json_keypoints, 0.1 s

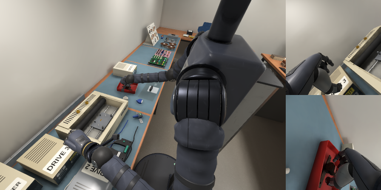R 550 -421 34, -11 -55 -82, 98 -22 2, 34, tips 15 13 125, 15 81 125, 6 44 72, -10 41 63, -22 39 57. L 487 262 181, 57 -6 -82, -78 26 -56, 40, tips 15 -9 124, 15 -84 126, 6 -44 74, -10 -40 66, -22 -39 60. Base. Camera 130 491 764, 21 -74 -63, -93 -35 10
{"right": {"points": [563.9, -354.3, 133.1, 524.2, -414.9, 33.7, 576.7, -426.8, 34.6], "thumb": [14.7, 13.3, 124.5], "index": [14.8, 80.5, 125.2], "middle": [6.3, 43.8, 71.8], "ring": [-9.7, 40.8, 62.8], "little": [-21.7, 39.3, 56.6]}, "left": {"points": [418.6, 268.8, 278.9, 463.7, 269.4, 163.8, 510.3, 253.8, 197.3], "thumb": [15.2, -9.4, 124.5], "index": [15.0, -84.2, 125.7], "middle": [6.5, -43.6, 73.7], "ring": [-9.9, -40.0, 66.1], "little": [-21.6, -39.2, 59.6]}, "base": [0.0, 0.0, 0.000]}

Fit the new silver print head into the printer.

{"right": {"points": [564.0, -354.3, 133.3, 524.2, -414.9, 33.9, 576.9, -426.8, 34.8], "thumb": [14.8, 13.5, 124.5], "index": [15.2, 80.1, 125.1], "middle": [5.8, 43.7, 73.5], "ring": [-9.7, 40.7, 66.2], "little": [-20.8, 38.7, 59.5]}, "left": {"points": [418.7, 268.9, 278.9, 463.8, 269.5, 163.8, 510.3, 254.0, 197.2], "thumb": [15.2, -8.8, 124.5], "index": [15.0, -84.9, 125.6], "middle": [6.5, -43.6, 73.8], "ring": [-9.9, -40.1, 65.9], "little": [-21.4, -39.2, 59.6]}}
